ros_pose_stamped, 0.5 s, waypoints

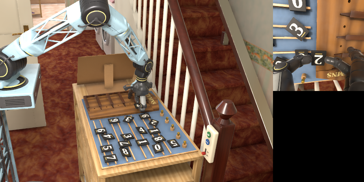R 710 96 59, -2 13 -99, -10 99 13, 36, tips 0 -31 158, 30 99 174, 0 28 160, -30 99 174. Camera 387 -1372 936, 18 87 -46, 98 -19 3
pose: {position: {x: 0.7104, y: 0.0965, z: 0.0594}, orientation: {x: 0.049, y: -0.997, z: -0.064, w: 0.005}}
gripper: {position: 0.0364}
thumb: {thumb_x: 0.0000, thumb_y: -0.0314, thumb_z: 0.1582}
index: {index_x: 0.0303, index_y: 0.0987, index_z: 0.1744}
middle: {middle_x: 0.0000, middle_y: 0.0283, middle_z: 0.1604}
ring: {ring_x: -0.0303, ring_y: 0.0989, ring_z: 0.1743}

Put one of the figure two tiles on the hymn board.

pose: {position: {x: 0.7461, y: 0.1416, z: 0.0510}, orientation: {x: 0.057, y: -0.995, z: -0.081, w: 0.003}}
gripper: {position: 0.0219}
thumb: {thumb_x: 0.0000, thumb_y: -0.0274, thumb_z: 0.1568}
index: {index_x: 0.0303, index_y: 0.0991, index_z: 0.1742}
middle: {middle_x: 0.0000, middle_y: 0.0222, middle_z: 0.1583}
ring: {ring_x: -0.0303, ring_y: 0.0990, ring_z: 0.1742}
